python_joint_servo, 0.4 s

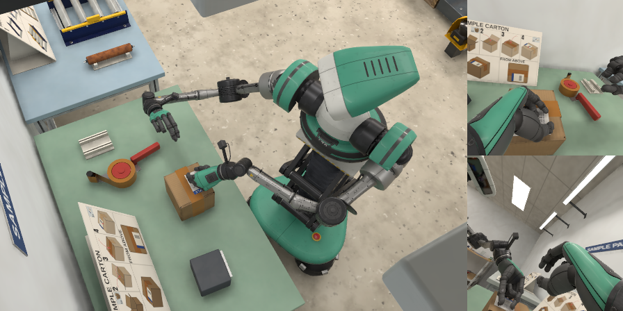R joints 26 50 14 64 -30 96 103, 472 -412 236, 29 90 -31, 14 28 95, 14, tips 15 32 124, 24 61 125, 6 61 125, -10 40 66, -21 39 59. L joints 81 -2 -84 80 37 -47 102, 496 -301 140, -9 -70 -71, -99 13 -1, 9, tips 15 -30 124, 15 -64 126, 6 -43 74, -10 -40 66, -21 -39 59. Torso joints 223. Base. Camera 1021 292 1577, -41 -32 -86, -67 74 5
right.servo_j([0.460, 0.866, 0.239, 1.110, -0.529, 1.676, 1.806])
right.gripper.move(0.014)
right.move_thumb(0.015, 0.032, 0.124)
right.move_index(0.024, 0.061, 0.125)
right.move_middle(0.006, 0.061, 0.125)
right.move_ring(-0.010, 0.040, 0.066)
right.move_little(-0.021, 0.039, 0.059)
left.servo_j([1.415, -0.043, -1.461, 1.396, 0.645, -0.826, 1.779])
left.gripper.move(0.009)
left.move_thumb(0.015, -0.030, 0.124)
left.move_index(0.015, -0.064, 0.126)
left.move_middle(0.006, -0.043, 0.074)
left.move_ring(-0.010, -0.040, 0.066)
left.move_little(-0.021, -0.039, 0.059)
torso.move(0.223)
base.move(0.000, 0.000, 0.000)

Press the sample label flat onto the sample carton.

right.servo_j([0.461, 0.865, 0.237, 1.109, -0.530, 1.676, 1.805])
right.move_thumb(0.015, 0.033, 0.124)
right.move_little(-0.022, 0.040, 0.058)
left.servo_j([1.547, 0.087, -1.458, 1.514, 0.802, -0.842, 1.759])
left.gripper.move(0.010)
left.move_thumb(0.015, -0.029, 0.124)
